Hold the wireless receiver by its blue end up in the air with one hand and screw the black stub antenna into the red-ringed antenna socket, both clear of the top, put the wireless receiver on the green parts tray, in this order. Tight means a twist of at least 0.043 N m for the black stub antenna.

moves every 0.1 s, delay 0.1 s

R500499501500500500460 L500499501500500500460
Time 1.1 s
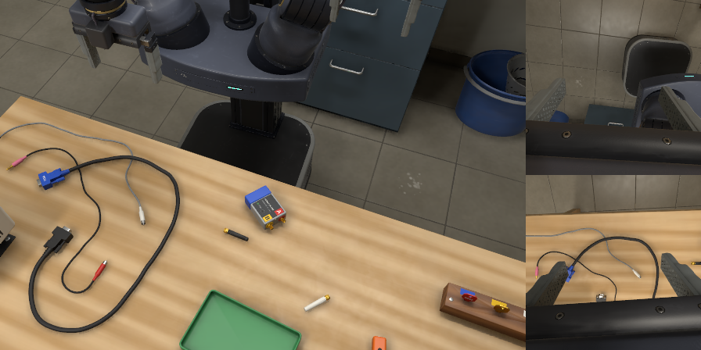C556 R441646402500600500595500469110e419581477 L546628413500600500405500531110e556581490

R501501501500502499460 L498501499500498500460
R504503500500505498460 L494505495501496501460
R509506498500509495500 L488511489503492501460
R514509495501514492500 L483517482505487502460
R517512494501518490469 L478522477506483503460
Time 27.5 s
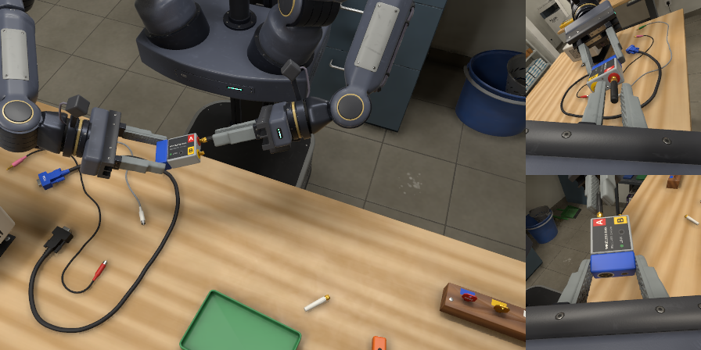C556 R458666372591541507507500400049e385627443 L481660377404526492508553585017e562594436

L500499502549487502500
L500499501552486502500
L499499501553486502500
L500499501551486502500
L500499501551486502500
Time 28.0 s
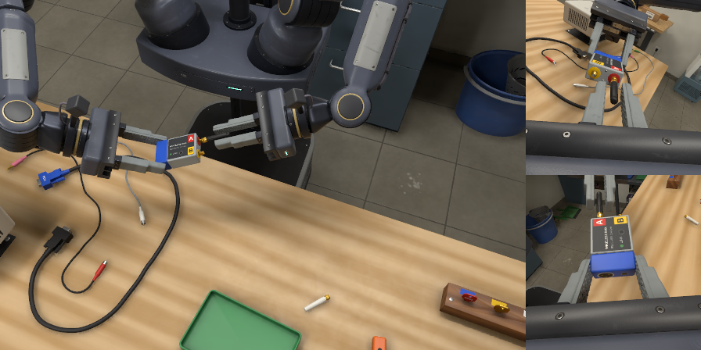C556 R458666372591541507507500400049e385627443 L481660377404526492484467593017e560593436

L500500501552486503500
L499500501552486503500
L500499501551486502500
L500499501552486502500
L500499502551486503500
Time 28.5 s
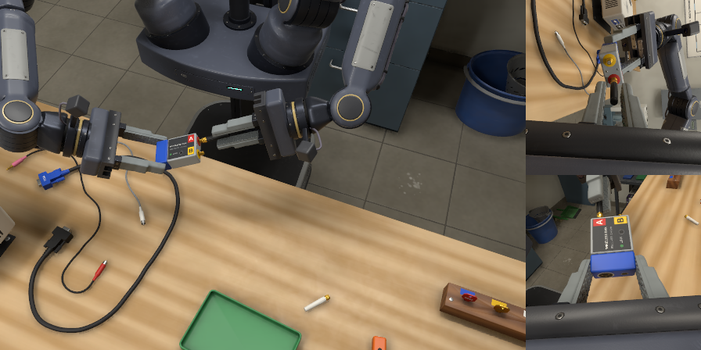C556 R458666372591541507507500400049e385627443 L481660377404526492473405517017e557591436

L500499501551486503500
L500499501552486502500
L499499501552486502500
L500499501551486503500
L500499501551486503500
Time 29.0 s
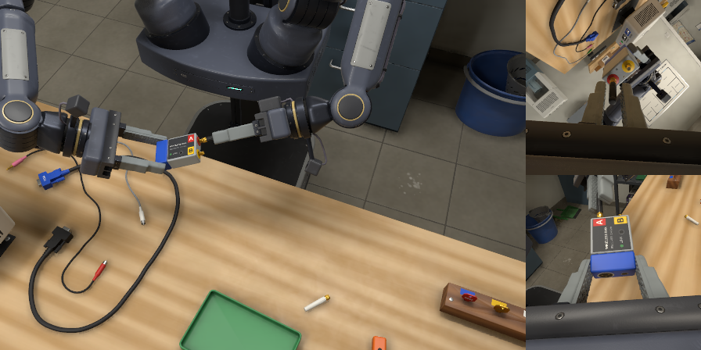C556 R458666372591541507507500400049e385627443 L481660377404527492488434426017e555590436

L500500501551486502500
L499500501551486502500
L500499501551486503500
L500499502552486503500
L500499502551486502500
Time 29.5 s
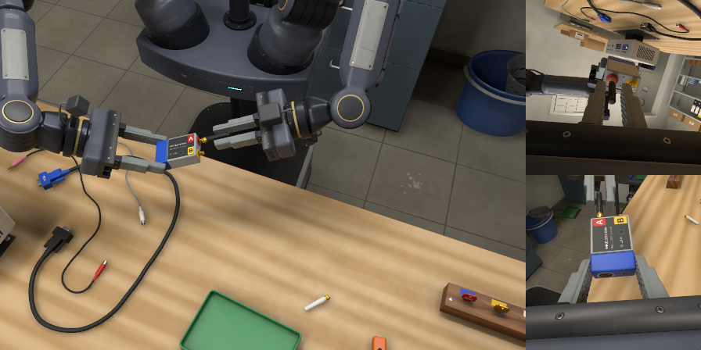C556 R458666372591541507507500400049e385627443 L481660377404526492515527405017e553590435

L500499501552486502500
L500499501552486503500
L500500501551486502500
L500499501550486502500
L500499501552486502500
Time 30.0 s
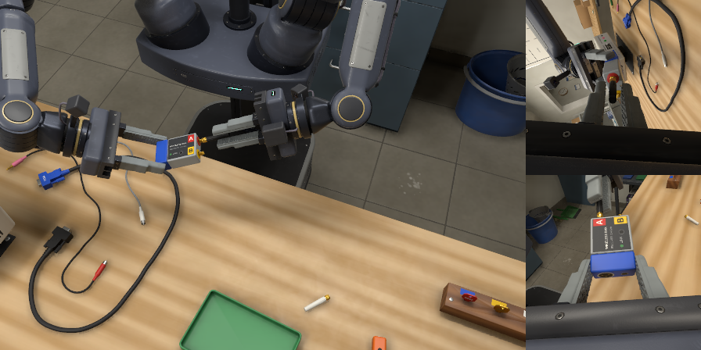C556 R458666372591541507507500400049e385627443 L481660377404526492527593474017e551589435

L500499501548487502500
L500499501530492502500
hold
hold
L500500501500500499483
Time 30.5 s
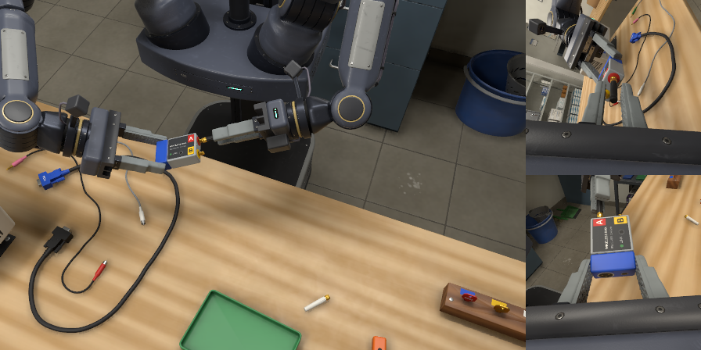C556 R458666372591541507507500400049e385627443 L481660377404526492520589541017e550589435

hold
hold
hold
hold
hold
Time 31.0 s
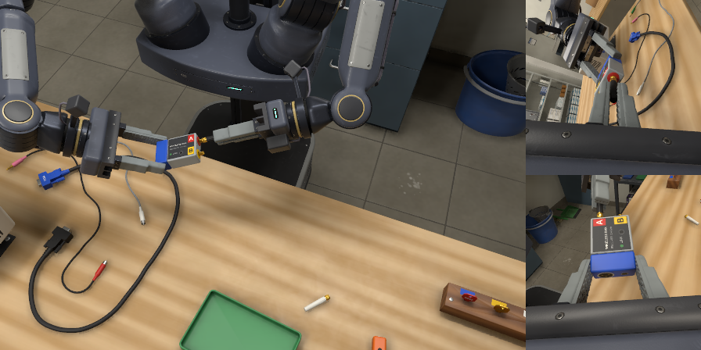C556 R458666372591541507507500400049e385627443 L481660377404526492521589541007e550589435

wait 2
L499499501478506499500
L499499501456512498500
L500499501449514498500
L500499501450514498500
L500500502448514498500
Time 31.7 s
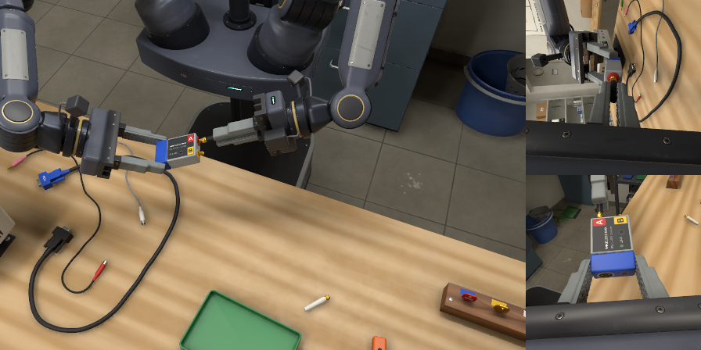C556 R458666372591541507507500400049e385627443 L481660377404526492527596490007e551589435

L500500502449513498500
L500499501449514497500
L500499501450514497500
L500500501449514497500
L500500501449514497500
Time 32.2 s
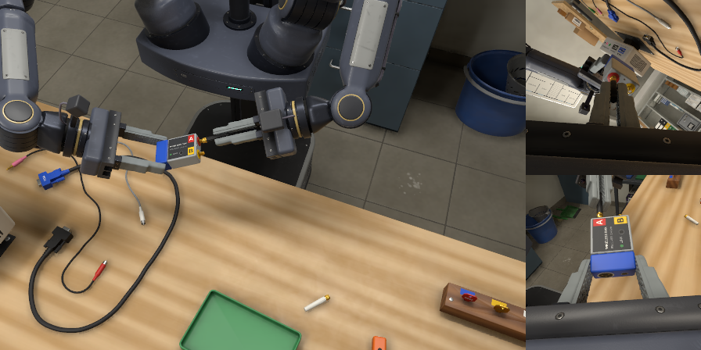C556 R458666372591541506507500400049e385627443 L481660377404526492518540410007e553590435

L500500501449514497500
L500500501449514497500
L500500501449514497500
L500500501449514497500
L500500501448514497500
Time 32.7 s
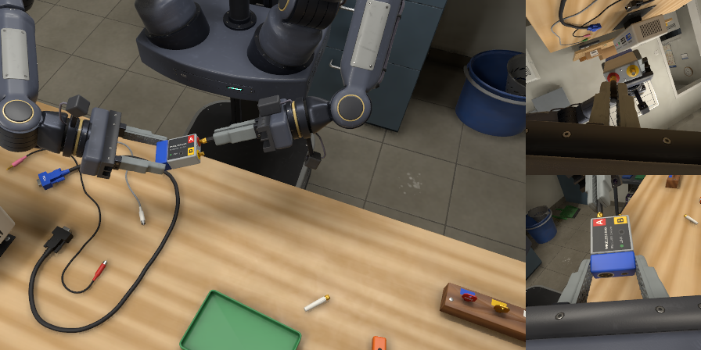C556 R458666372591541506507500400049e385627443 L481660377404526493492447415007e555590435

L500500501449513497500
L500500501448513497500
L500499500448514497500
L500499500448514497500
L500500500450513498500
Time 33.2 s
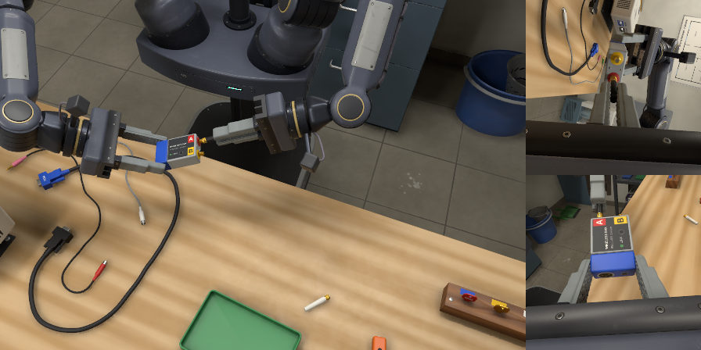C556 R458666372591541506507500400049e385627443 L481660377404526493474403501007e557591436

L500500501448513498500
L500499501448513497500
L500498501448513497500
L500499500449513497500
L500499500448514498500
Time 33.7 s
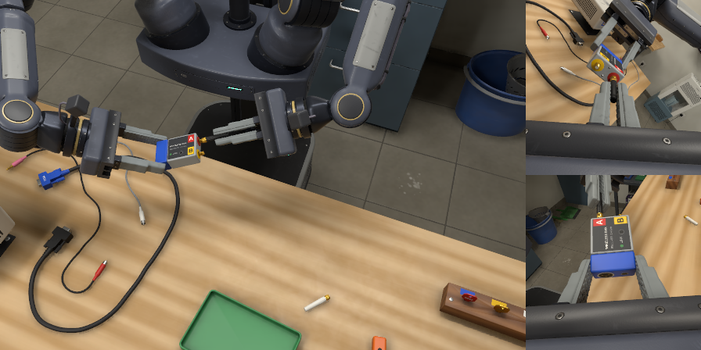C556 R458666372591541506507500400049e385627443 L481660377404526492480450584007e559592436

L500499501448514498500
L500499501448513498500
L500499501452513498510
L500499501470508498500
hold
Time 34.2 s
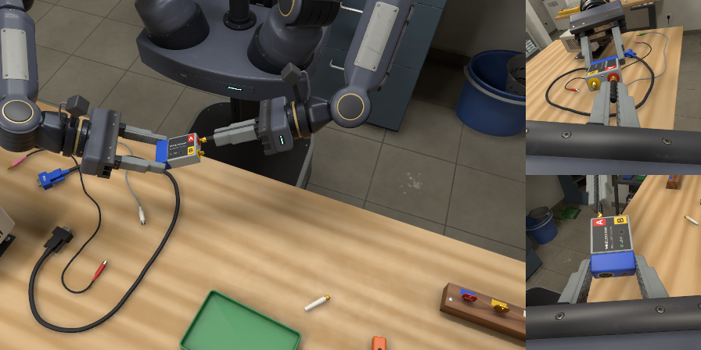C556 R458666372591541506507500400049e385627443 L481660377404526493504542591007e562594436

hold
hold
hold
L499499501503499501500
L499499501521494501500
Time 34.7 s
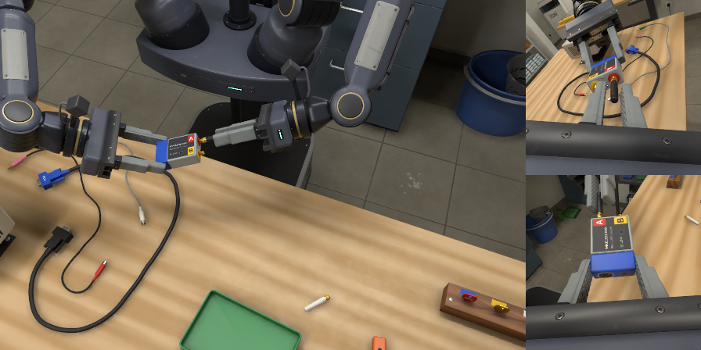C556 R458666372591541507507500400049e385627443 L481660377404526492506549587017e562594436

L500499501541489502500
L500499502550487503500
L500500501550486502500
L500499501550487502500
L500499501550487503500
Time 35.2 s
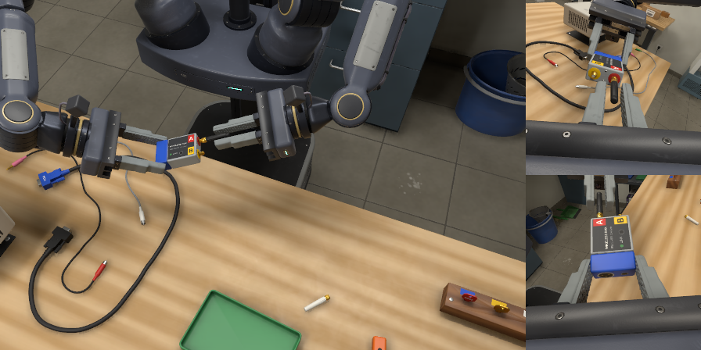C556 R458666372591541507507500400049e385627443 L481660377404526492484472595017e560593436

L500500501551486503500
L500500501551486502500
L499499502552486502500
L499499501551486502500
L500499501551486503500
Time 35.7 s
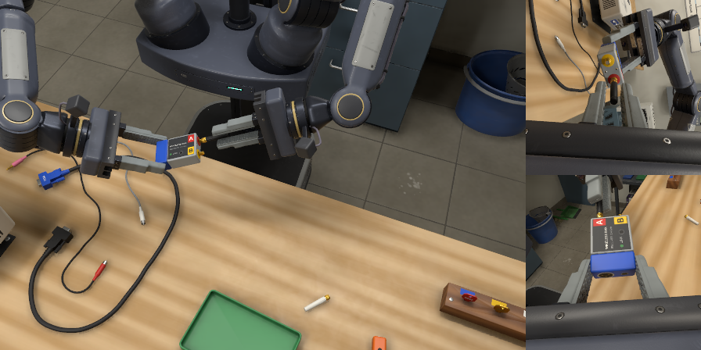C556 R458666372591541507507500400049e385627443 L481660377404526492472407524017e558592436

L500499501551486503500
L500499501551487503500
L500499501550487502500
L500499501552486502500
L500499502552486502500
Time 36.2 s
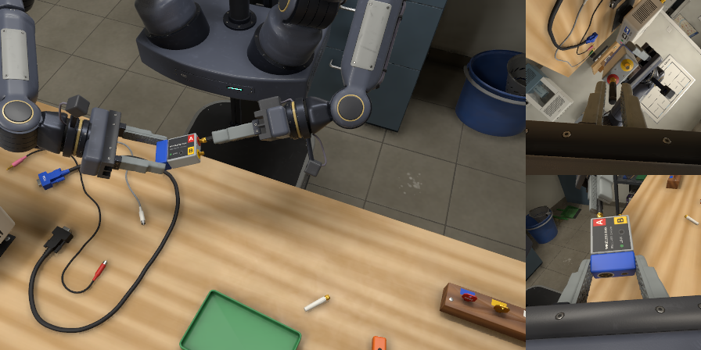C556 R458666372591541507507500400049e385627443 L481660377404526492486429431017e555591435

L500499502551486503500
L500500501550486503500
L499500501550486502500
L500499501551486502500
L500499501552486502500
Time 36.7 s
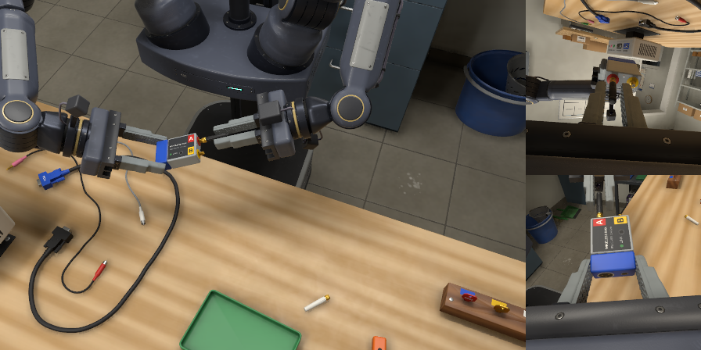C556 R458666372591541507507500400049e385627443 L481660377404526492513517402017e553590435

L500499501552486503500
L500499501550486503500
L500499501552486502500
L500499501551486502500
L500499501551486502500
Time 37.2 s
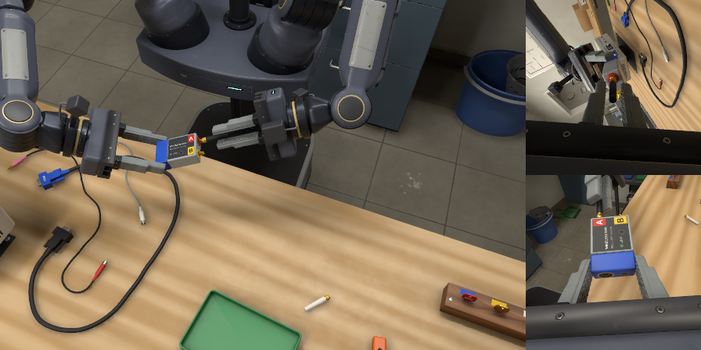C556 R458666372591541507507500400049e385627443 L481660377404526492527590466017e551589435

L500500501550486502500
L500499501547487502500
L500499502530492502500
L500499501
hold
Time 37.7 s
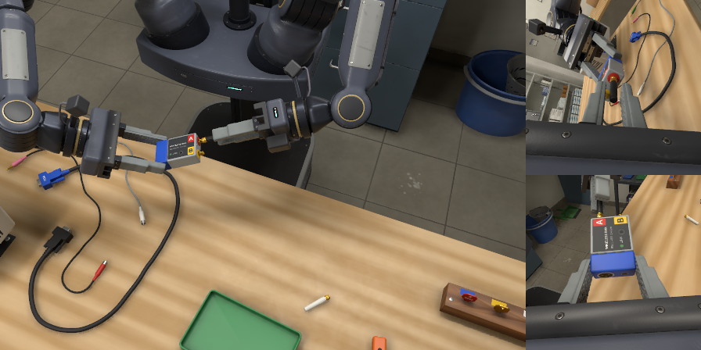C556 R458666372591541507507500400049e385627443 L481660377404526492521589541017e550589435

L500499501500500500483
hold
hold
hold
hold
hold
